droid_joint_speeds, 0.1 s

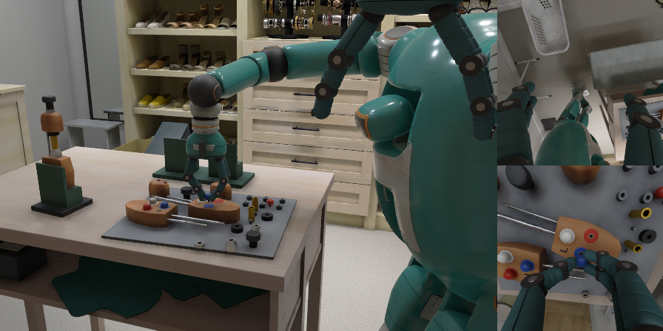R joints 81 50 -71 93 84 -84 -110, 493 -152 75, 0 0 -100, -98 18 0, 8, tips 0 -13 145, 12 12 146, -12 12 146. L joints 107 113 -67 111 -62 111 -7, 301 437 381, -1 0 -100, 82 -58 -1, 126, tips 0 75 145, 12 -74 147, -12 -74 147. Torso joints 474. Base. Camera 467 852 466, -6 -95 -31, -100 7 0

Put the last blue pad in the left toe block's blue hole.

[-0.02, -0.04, -0.01, -0.06, -0.03, 0.03, -0.03, 1.00, 0.000, 0.000, 0.000, 0.000, 0.000, 0.000, 0.000, 0.000, 0.000, 0.00, -0.01, 0.00, -0.01, 0.00, 0.00, 0.00, 0.00, 0.000, 0.000, 0.000, 0.000, 0.000, 0.000, 0.000, 0.000, 0.000, 0.000, 0.000, 0.000, 0.00]
